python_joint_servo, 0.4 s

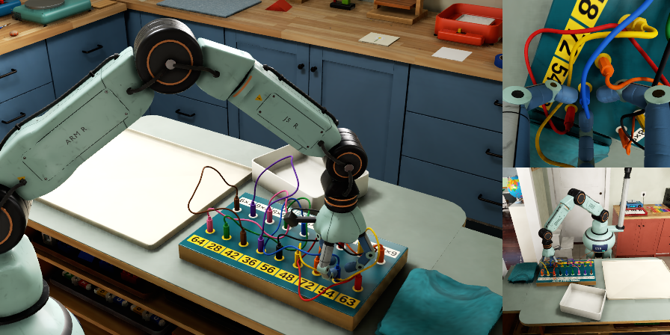R joints 45 41 83 9 49 -50, 393 -409 864, 1 0 -100, 100 0 1, 25, tips 0 -19 133, 19 11 133, -18 10 133. Torso joints 248. Base. Camera -535 -870 1669, 71 50 -49, 57 -82 -2
arm.servo_j([0.778, 0.721, 1.456, 0.153, 0.850, -0.875])
arm.gripper.move(0.025)
arm.move_thumb(0.000, -0.019, 0.133)
arm.move_index(0.019, 0.011, 0.133)
arm.move_middle(-0.018, 0.010, 0.133)
torso.move(0.248)
base.move(0.000, 0.000, 0.000)

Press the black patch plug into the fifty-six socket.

arm.servo_j([0.783, 0.690, 1.425, 0.146, 0.911, -0.869])
arm.gripper.move(0.024)
arm.move_index(0.018, 0.010, 0.133)
